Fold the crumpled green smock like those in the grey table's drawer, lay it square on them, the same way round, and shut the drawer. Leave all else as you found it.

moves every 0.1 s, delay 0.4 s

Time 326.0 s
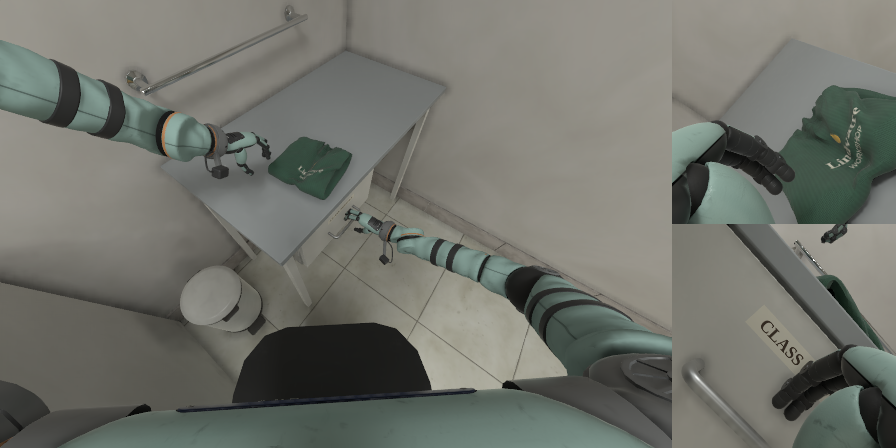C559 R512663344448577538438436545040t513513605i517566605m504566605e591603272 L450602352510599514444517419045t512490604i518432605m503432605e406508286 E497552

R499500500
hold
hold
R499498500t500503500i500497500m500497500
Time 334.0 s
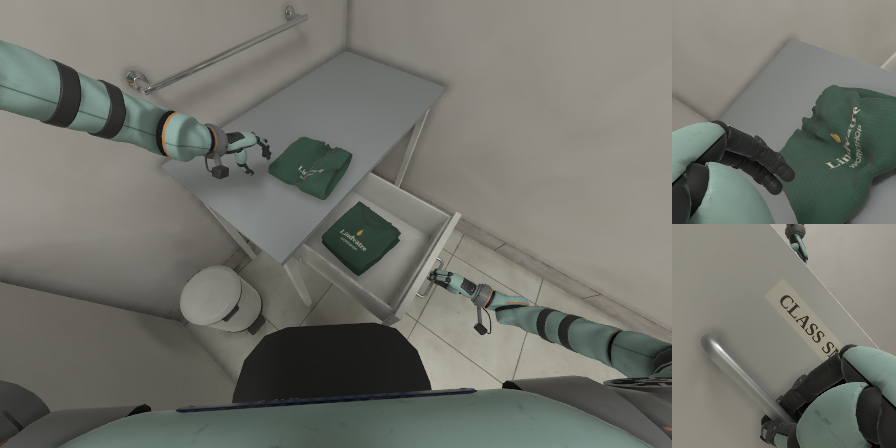C559 R573669298446575540440433545000t514539602i517545605m504542603e622589239 L450602352510599514444517419045t512490604i518432605m503432605e406508287 E497552

R509499495
R509499495
R509499495
R509499495
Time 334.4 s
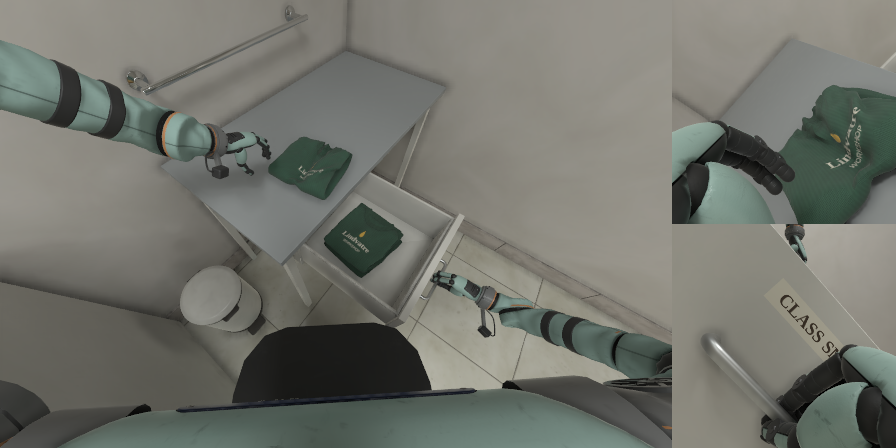C559 R575669297446575540440433545000t514540602i517545605m504542603e622588238 L450602352510599514444517419045t512490604i518432605m503432605e406508287 E497552

R510499495
R510499494
R510499495
R509499495
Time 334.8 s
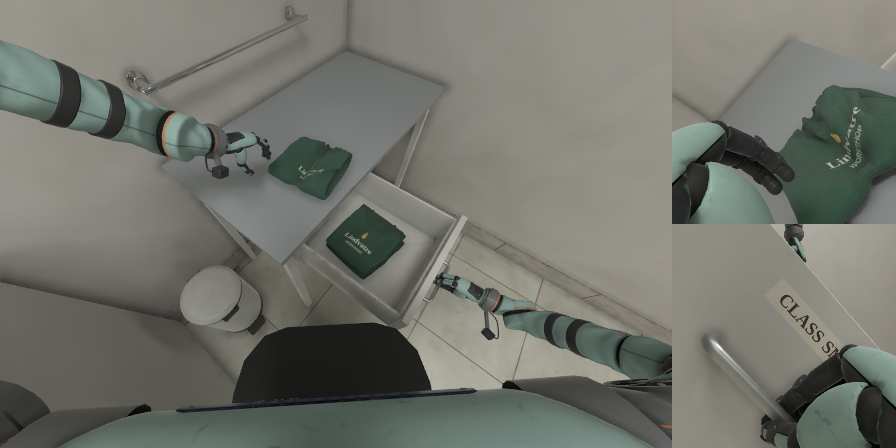C559 R577669295446575540440433545000t514540602i517546605m504542603e623588237 L450602352510599514444517419045t512490604i518432605m503432605e406508287 E497552

R509498495i499481491
R509498495
R509499495
R509499494
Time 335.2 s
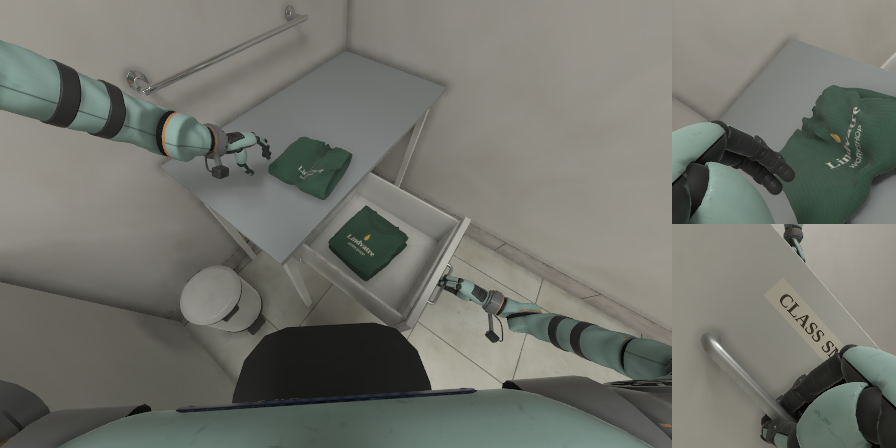C559 R579669294446575540440433545000t514540602i517546605m504542603e623588237 L450602352510599514444517419045t512490604i518432605m503432605e406508287 E497552

R509498494t502520489
R509498494
R508498494
R508498494
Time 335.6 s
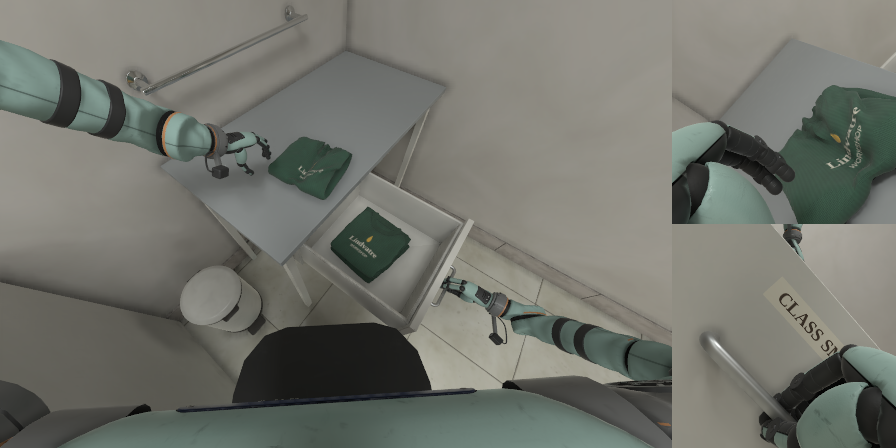C559 R581669292446575540440433545000t514540602i519546605m504542603e623587236 L450602352510599514444517419045t512490604i518432605m503432605e406508287 E497552

R509498494
R509498494
R508498495
R510498494i497479490m500494497
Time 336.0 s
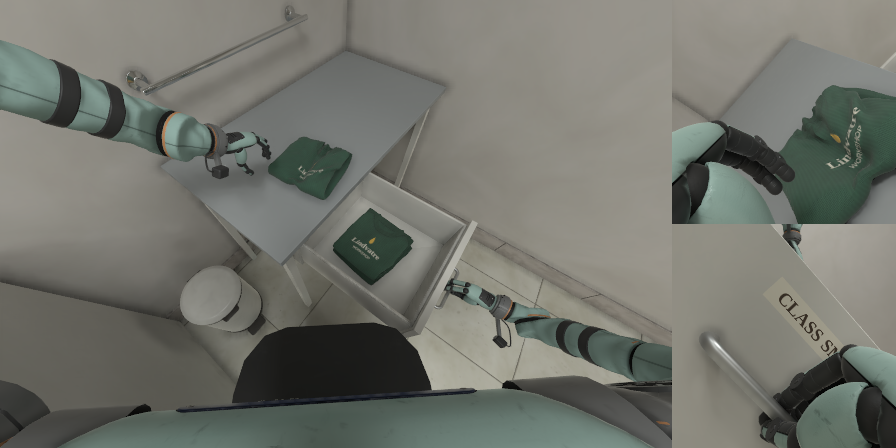C559 R583669291446575540440433545000t514540602i519546605m504542603e623587235 L450602352510599514444517419045t512490604i518432605m503432605e406508287 E497552

R511498492i497480491
R513498491
R501499500
hold
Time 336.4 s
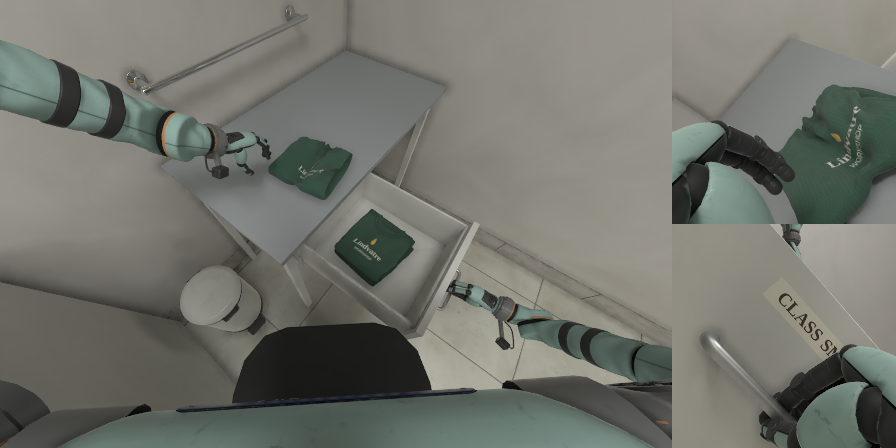C559 R585669290446575540440433545000t515541602i519547606m504542604e624586234 L450603352510599514444517419045t512490604i518432605m503432605e407508286 E497552

hold
R503498498t502520488m500495498
hold
hold
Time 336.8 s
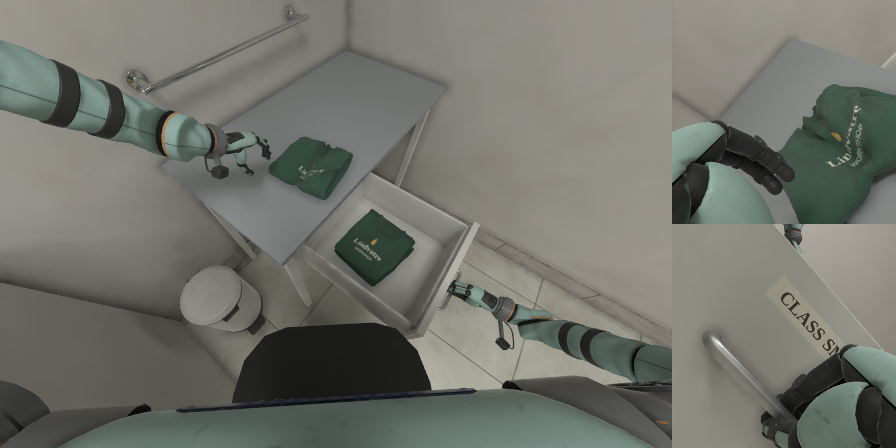C559 R584669290447575539440434545000t514541602i518547606m504541603e624586234 L450602352510599514444517419045t512490604i518432605m503432605e406508286 E497552

R502495500500500498500t501512494i499488495m501498498
R501494501499500497500t500501500i500499500m501500500
R501494501t500500499i500501500m500501500
Rt500500499i500502500m500502500
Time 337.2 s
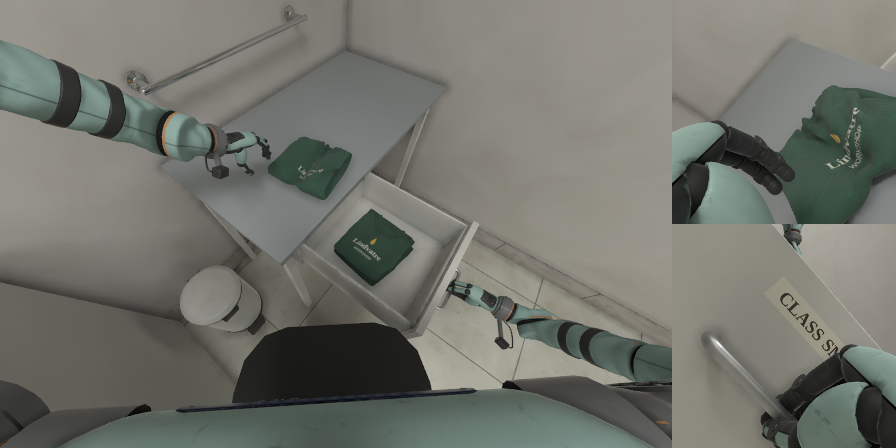C559 R584669290447575539440434545000t514541602i518547606m503541604e624586235 L450602352510599514444517419045t512490604i518432605m503432605e406508287 E497552

Rt499501499i500503500m500502500
Rt499501499i500504500m500503500
Rt499493500i500507500m500509500
Rt498484500i500511499m500513500
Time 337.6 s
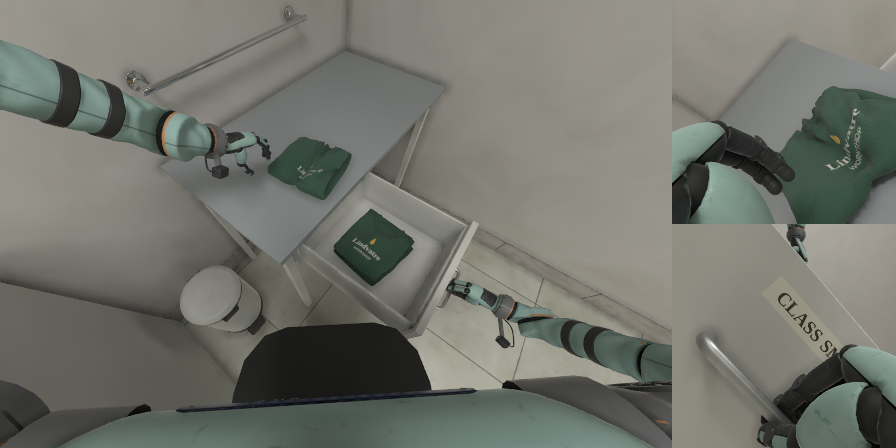C559 R584668291448576539439435545000t515537603i518548606m503543604e624585235 L450602352510599514444517419045t512490604i518432605m503432605e405508287 E497552

Rt498476500i500512499m500515500
Rt499484501m500513501
Rt500492501i500505500m500508501
R500498499t500499501
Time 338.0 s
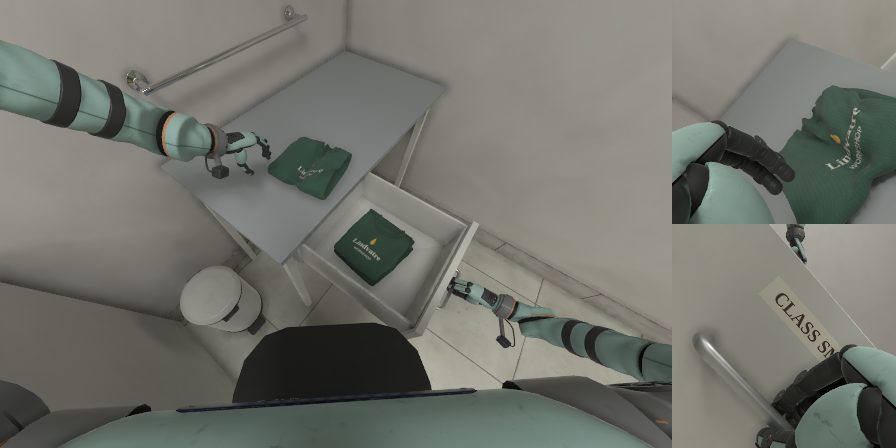C559 R584668291448576539439435545006t514532603i517553606m503549604e624584235 L450602352510599514444517419045t512490604i518432605m503432605e406508287 E497552

R504492497
R507486493
R509484492
R509484492
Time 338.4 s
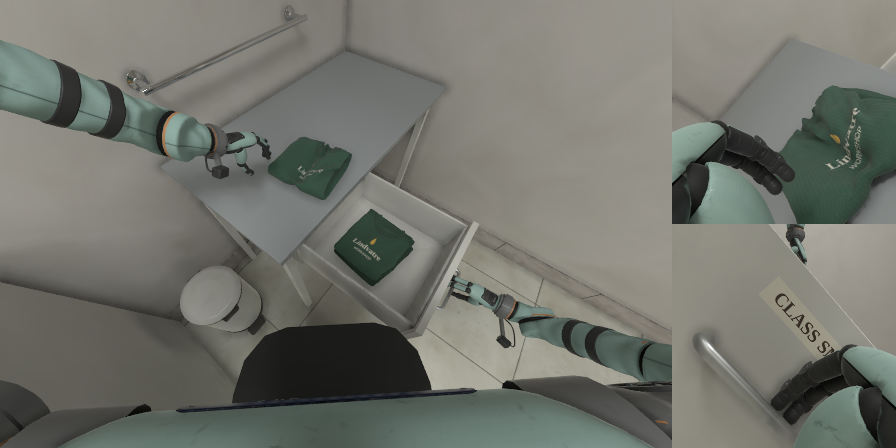C559 R584668291448576539439436545036t512514604i518563605m503563605e624584235 L450602352510599514444517419045t512490604i518432605m503432605e406508287 E497552

R509485492
R508483492500500500500
R504474494498501497500
R500464496496502495500
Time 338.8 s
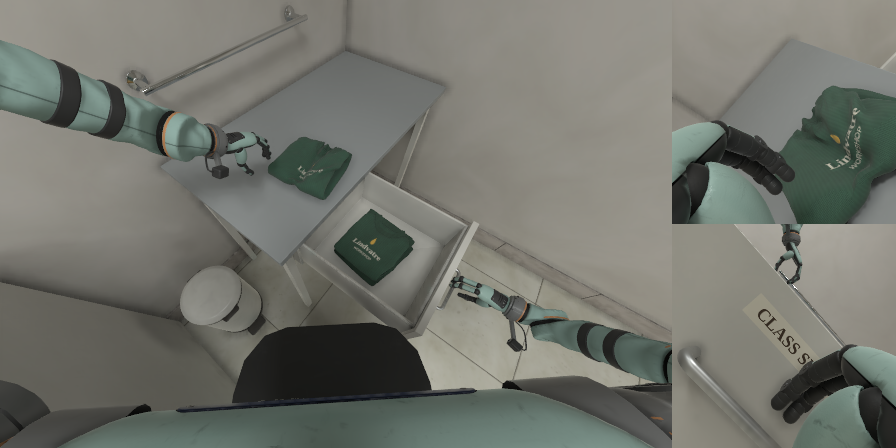C559 R588663289449577539438436546036t512515605i518564605m503564605e627579233 L450602352510599514444517419045t512490604i518432605m503432605e406508287 E497552

R497460496495503495500
R497460497496503495500
R497460497496503495500
R495461498496503495500
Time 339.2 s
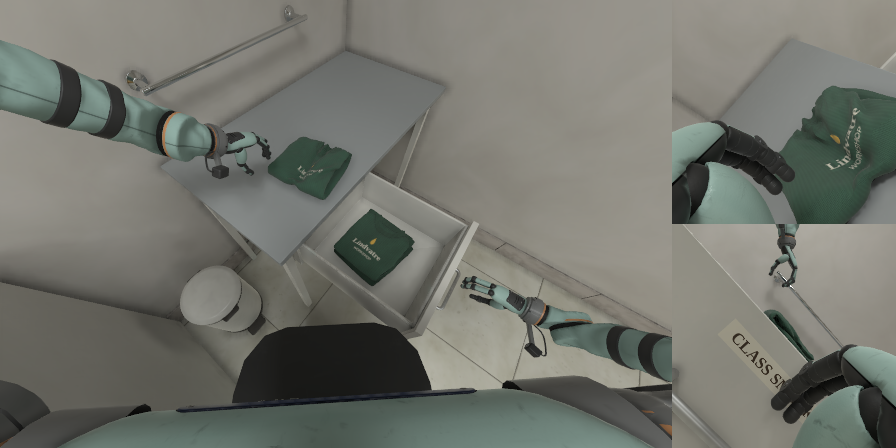C559 R590653286452579538437439548036t512515605i518564605m503564605e630570231 L450602352510599514444517419045t512490604i518432605m503432605e406508287 E497552

R486468503495504494500
R477475509495505494500
R474477511495506495500
R473478511494506495500
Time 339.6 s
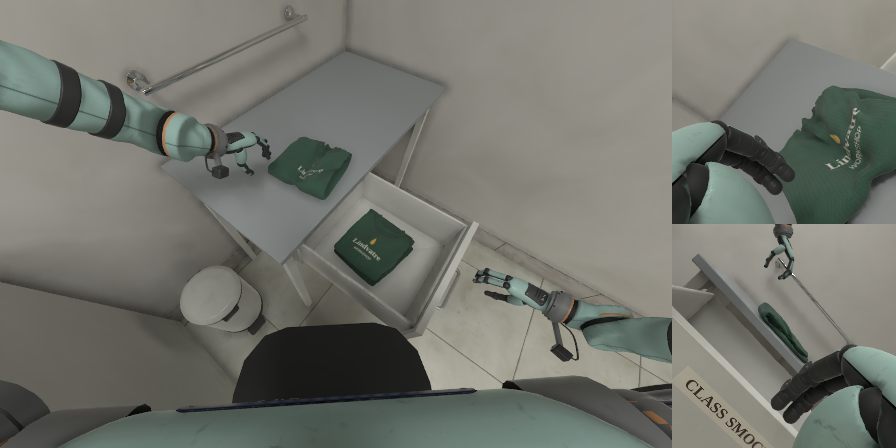C559 R590636285461586534435448555036t512515605i518564605m503564605e633547233 L450602352510599514444517419045t512490604i518432605m503432605e406508287 E497552

R473478511494506495500
R473477511495506495500
R473477511495507494500
R475479510494506495500
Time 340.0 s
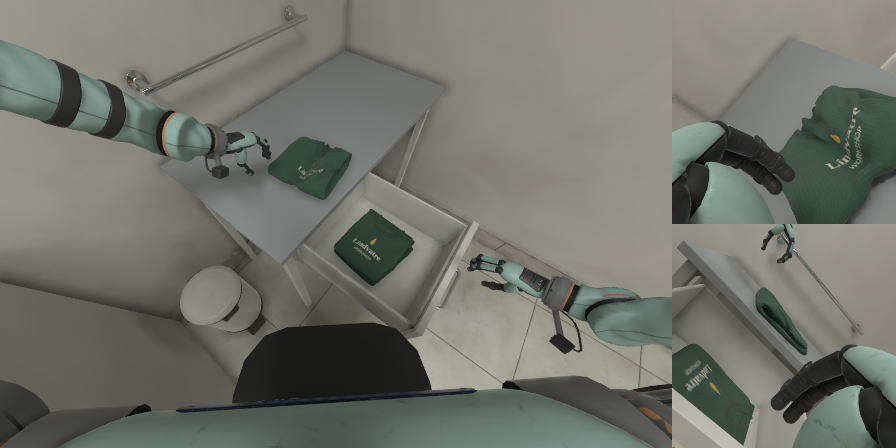C559 R581626288472592529435460565036t512515605i518564605m503564605e631530239 L450602352510599514444517419045t512490604i518432605m503432605e406508287 E497552

R485487505496503498500
R495495500
R500499499500501500500
hold
